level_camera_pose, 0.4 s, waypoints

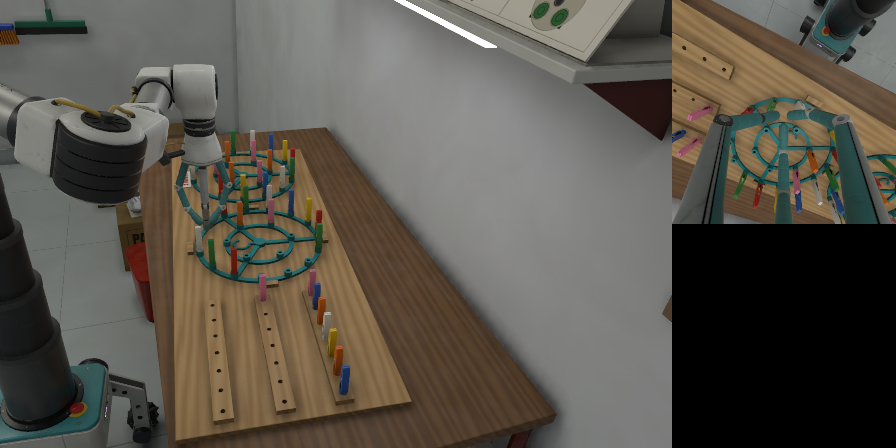R -229 647 983, 1 100 -2, -23 3 97, 13, tips 0 -14 199, 12 5 197, -10 5 197. Base. Camera 769, 4 54 84, 100 -7 0
R443662496501600498477503597013t500500500i500500500m500500500 B500500500

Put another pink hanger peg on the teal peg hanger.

R475664465500600499476501597028t500494500i506505501m493506502
